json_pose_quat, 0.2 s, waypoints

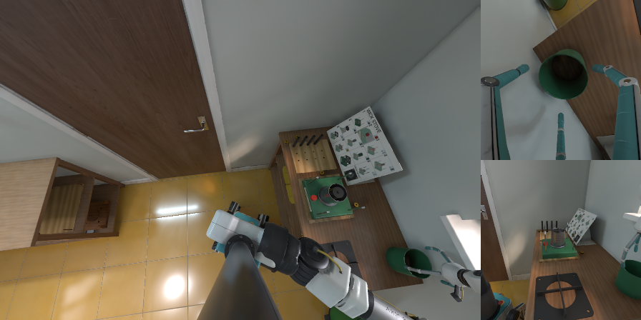R 224 -874 164, 11 -18 -98, 51 85 -10, 148, tips 0 -81 199, 69 40 200, -70 40 200. Base. Camera 30 6 1136, 34 15 -93, 39 -92 -1
{"arm": {"position": [0.224, -0.874, 0.164], "rotation": [0.079, 0.260, 0.959, -0.075], "gripper": 0.148, "thumb": [0.000, -0.081, 0.199], "index": [0.069, 0.040, 0.200], "middle": [-0.070, 0.040, 0.200]}, "base": [0.000, 0.000, 0.000]}

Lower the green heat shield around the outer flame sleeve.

{"arm": {"position": [0.224, -0.877, 0.159], "rotation": [0.080, 0.260, 0.959, -0.080], "gripper": 0.149, "index": [0.070, 0.040, 0.200], "middle": [-0.070, 0.041, 0.200]}}
